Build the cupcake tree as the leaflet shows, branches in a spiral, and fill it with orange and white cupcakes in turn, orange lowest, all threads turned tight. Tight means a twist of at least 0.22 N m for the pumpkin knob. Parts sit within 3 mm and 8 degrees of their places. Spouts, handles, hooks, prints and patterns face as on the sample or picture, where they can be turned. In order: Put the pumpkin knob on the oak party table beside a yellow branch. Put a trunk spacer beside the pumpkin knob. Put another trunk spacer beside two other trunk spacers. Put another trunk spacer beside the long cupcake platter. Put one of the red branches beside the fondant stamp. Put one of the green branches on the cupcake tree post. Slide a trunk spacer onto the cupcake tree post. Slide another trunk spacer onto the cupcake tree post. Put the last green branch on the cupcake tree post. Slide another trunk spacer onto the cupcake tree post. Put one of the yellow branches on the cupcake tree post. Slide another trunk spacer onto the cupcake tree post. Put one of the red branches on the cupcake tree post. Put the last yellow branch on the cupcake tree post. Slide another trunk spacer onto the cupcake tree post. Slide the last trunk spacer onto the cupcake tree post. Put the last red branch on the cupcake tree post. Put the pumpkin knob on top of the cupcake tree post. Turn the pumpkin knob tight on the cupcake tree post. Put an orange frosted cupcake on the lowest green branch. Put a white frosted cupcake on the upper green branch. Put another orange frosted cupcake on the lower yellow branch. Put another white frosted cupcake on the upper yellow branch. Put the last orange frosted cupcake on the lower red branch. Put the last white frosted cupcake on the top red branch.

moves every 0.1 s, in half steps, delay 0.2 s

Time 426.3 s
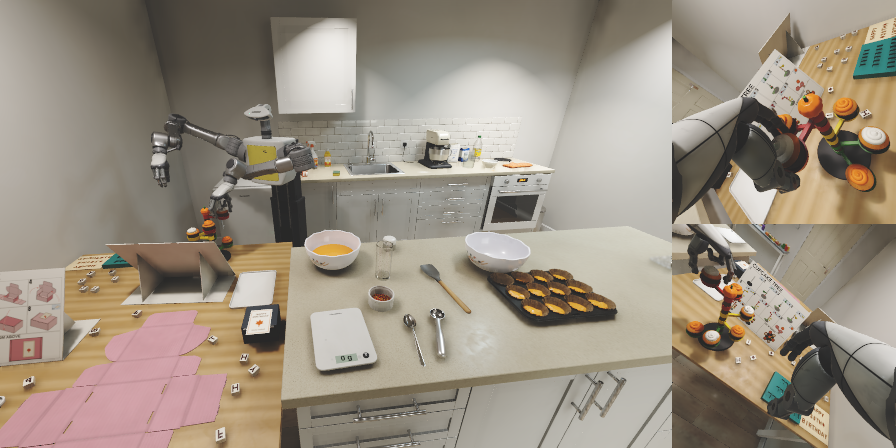C524 R273601614500600500519500402073t511506634i526595635m507596635r489544571e249536724 L359629571500600500556500583071t511493634i526406635m507406635r489457570e462567579

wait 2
L503496501
L503470498
L505438492e504458507
L513420475e515446512
L523414450e527448516
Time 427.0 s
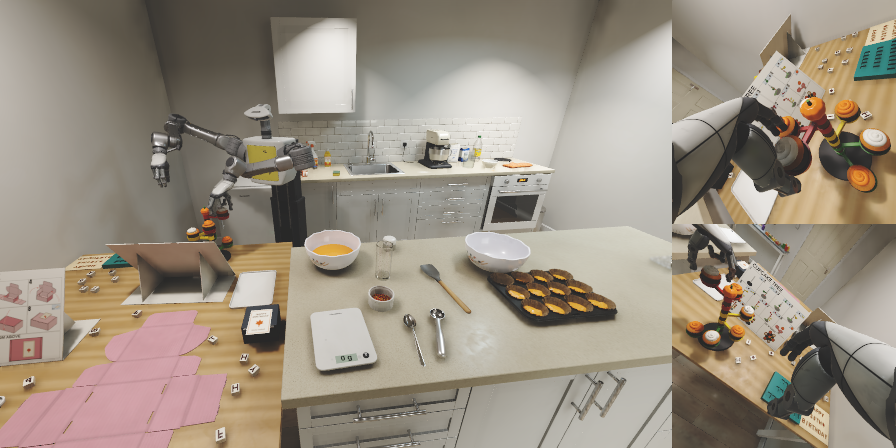C524 R273602614500600500519500402073t511506634i526595635m507596635r489544571e249536724 L359625570500600500556500583078t511496634i526402635m507402635r489457571e462565579

L532434425e529466515
L538464404e528490510
L542490395e523504507
L542504395
L537508410
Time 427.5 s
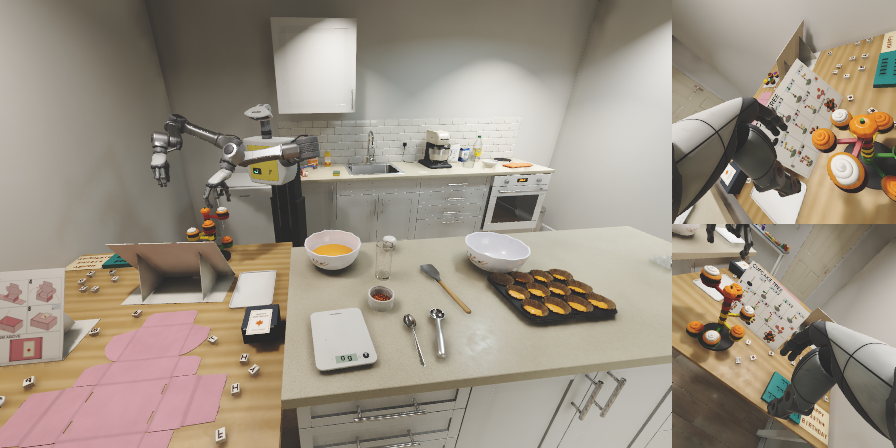C524 R273601614500600500519500402073t511506634i526595635m507596635r489544571e249536724 L366609551500600500556499583078t511496634i526402635m507402635r489457571e469554583

L530508431
L519504459
hold
hold
hold
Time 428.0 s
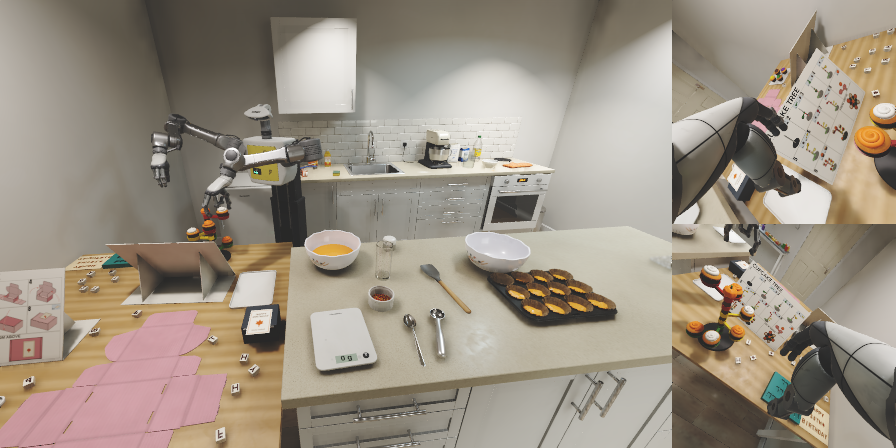C524 R274601614500600500519500402073t511506634i526595635m507596635r489544571e249536724 L373611532500600501556500583078t511496634i526402635m507402635r489457571e472557583

hold
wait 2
L499500503
hold
L502498503
hold
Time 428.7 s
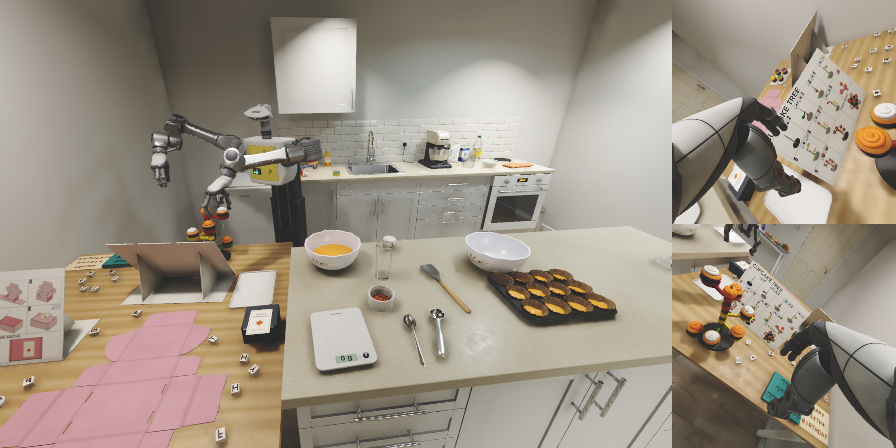C524 R274601614500600500519500402073t511506634i526595635m507596635r489544571e249536724 L372611532500600500556500583078t511496634i526402635m507402635r489457571e472557583

L498496515500498500500t500497500i500503500m500503500
L485490547500492500500t500495500i500502500m500502500
L472486579500484500500t500499500i500501500m500501500
L465488601500470500500t500499500i500501500m500501500e464482492
L463492609500458500500e445482488
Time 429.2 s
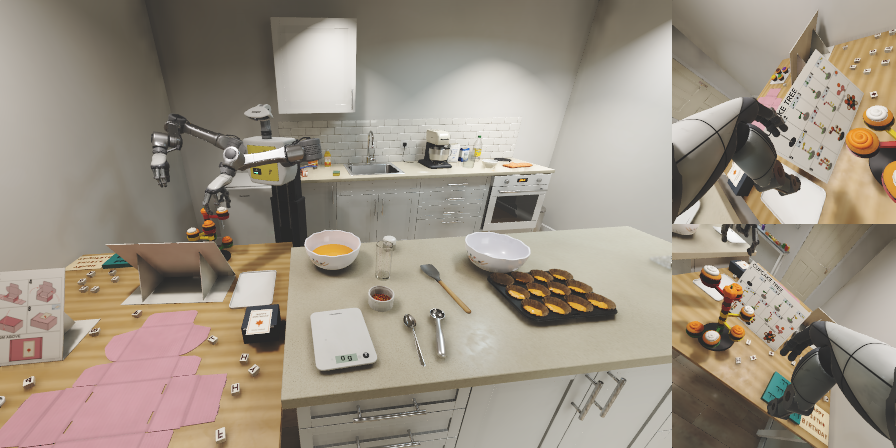C524 R274601614500600500519500402073t511506634i526595635m507596635r489544571e249536724 L370610539500600500552500585073t511493634i526404635m507404635r489457571e472556583

L463502609500454500500e426484485
L465512601502458499500
L470520586502468499500
L479522563502478499500
L492510531
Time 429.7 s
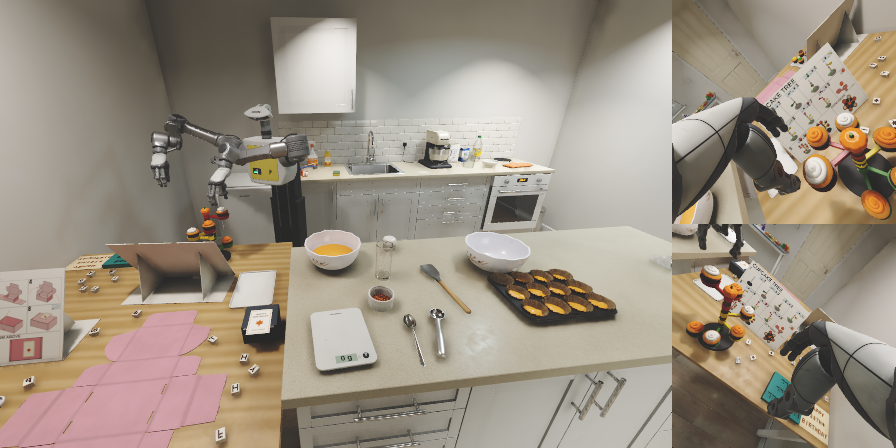C524 R273601614500600500519500402073t511506634i526595635m507596635r489544571e249536724 L361611567499600500518501598073t511493634i526404635m507404635r489457571e457552581

hold
hold
hold
hold
L532490487500510500500
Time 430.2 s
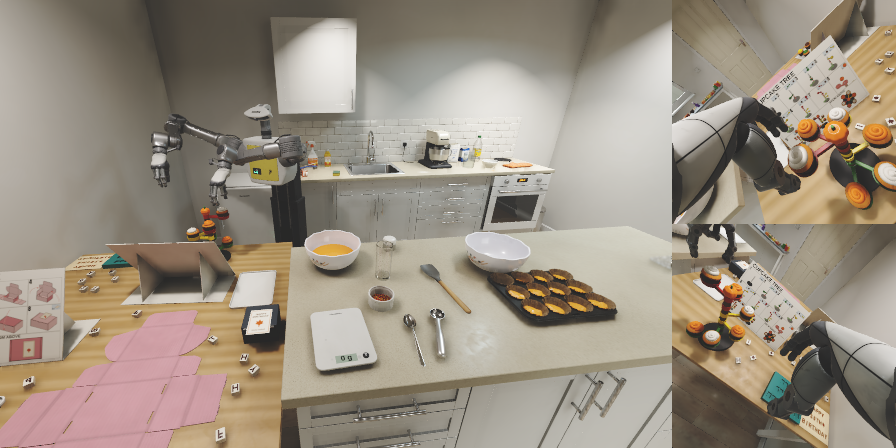C524 R274601614500600500519500402073t511506634i526595635m507596635r489544571e249536724 L359613573500600500511500599072t511493634i526404635m507404635r489457571e450553580

L566480470500520500500
L593478457500526500500
L606482451500528500500e632496539
L610490449500526500500e627496549
L605496449500524500500e616502554
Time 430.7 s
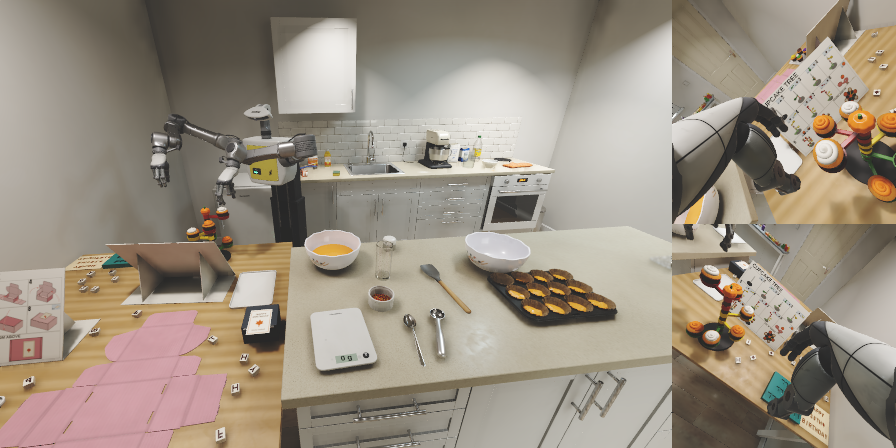C524 R274601614500600500519500402073t511506634i526595635m507596635r489544571e249536724 L373610565500600500527500596072t511493634i526404635m507404635r489457571e467553583

L589498457500518500500
L569500467500514500500
L539500482
hold
L501498502
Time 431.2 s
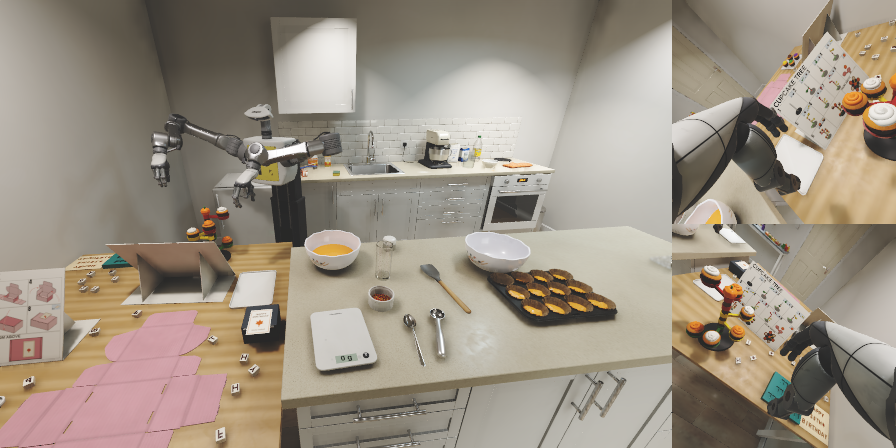C524 R274601614500600500519500402073t511506634i526595635m507596635r489544571e249536724 L396609553500600500543500590072t511493634i526404635m507404635r489457571e495552596

hold
hold
hold
hold
hold
hold
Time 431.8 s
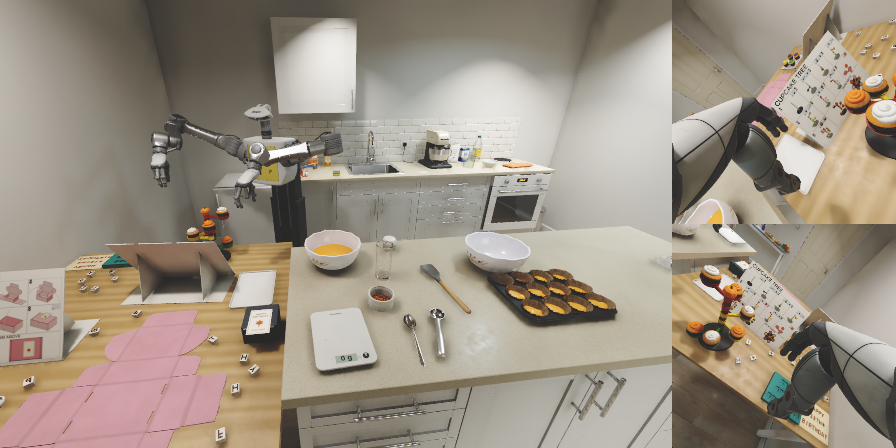C524 R274601614500600500519500402073t511506634i526595635m507596635r489544571e249536724 L397609552500600500544500590072t511493634i526404635m507404635r489457571e496552597

hold
hold
hold
hold
hold
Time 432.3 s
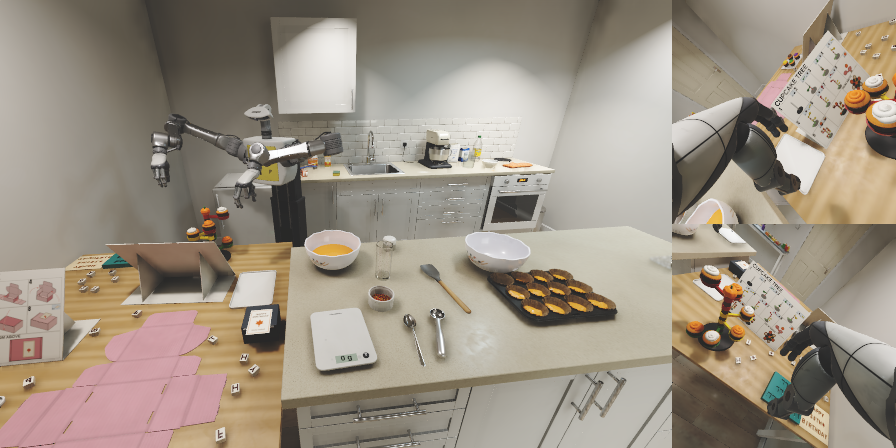C524 R274601614500600500519500402073t511506634i526595635m507596635r489544571e249536724 L397609552500600500544500590072t511493634i526404635m507404635r489457571e496552596

hold
hold
hold
hold
hold
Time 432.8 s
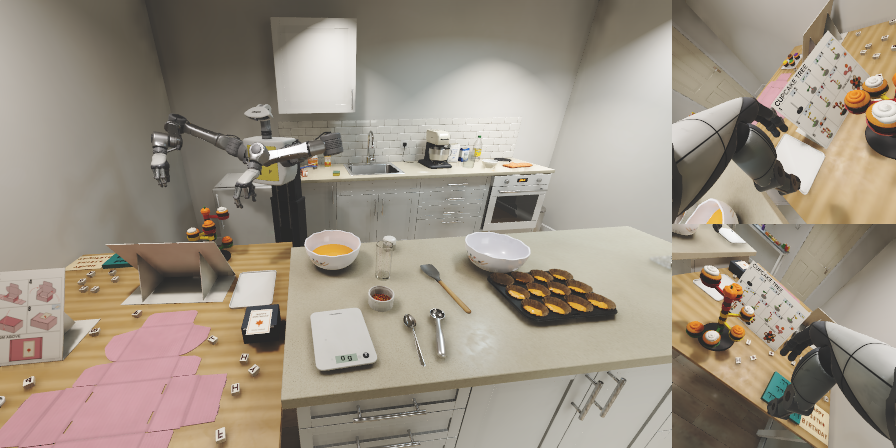C524 R274601614500600500519500402073t511506634i526595635m507596635r489544571e249536724 L397609552500600500544500590072t511493634i526404635m507404635r489457571e496552596

done
